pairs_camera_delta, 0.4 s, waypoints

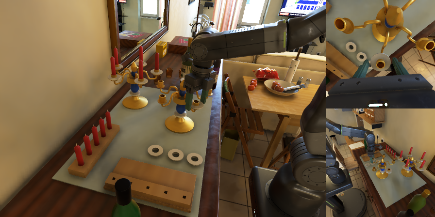R 120 -19 747, -6 82 57, 78 -33 54, 69. Base. Camera 563, 4 -84 -54

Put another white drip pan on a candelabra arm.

position x=-4 y=-24 z=-25 grip=+3 | base forward=+0 left=+0 turn_left=+0.0
